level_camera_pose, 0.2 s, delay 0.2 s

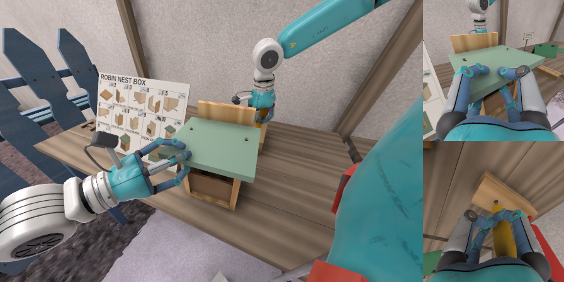R 175 262 453, 14 98 12, 54 -18 82, 18, tips 0 1 110, 7 0 118, 0 32 124, -8 0 118. L -56 203 209, 81 2 58, 42 -70 -57, 17, tips 0 17 121, 19 0 122, 0 -13 123, -13 0 122. Base. Head -42 38. Camera 1248, 0 62 79, 100 0 0
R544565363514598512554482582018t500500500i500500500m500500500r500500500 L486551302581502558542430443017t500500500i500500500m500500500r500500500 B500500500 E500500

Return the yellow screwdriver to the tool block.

R544566363514598512554482582005t500499500i501500500m500501500r499500500 L486550302581500558541429443002t500465468i454500447m500545442r543500445
